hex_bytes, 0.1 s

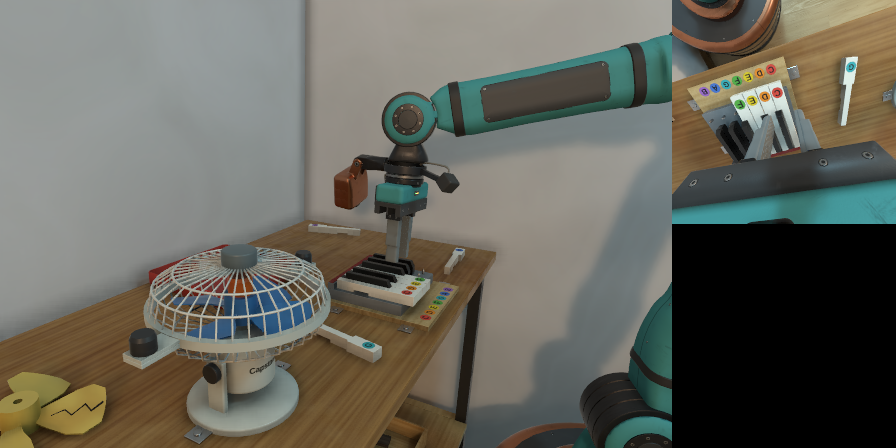R 112 255 747, -4 100 -5, -54 -6 -84, 30. Camera 373, 1 27 96, 100 -2 0

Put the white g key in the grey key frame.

81F93488A7BF7F7847A78
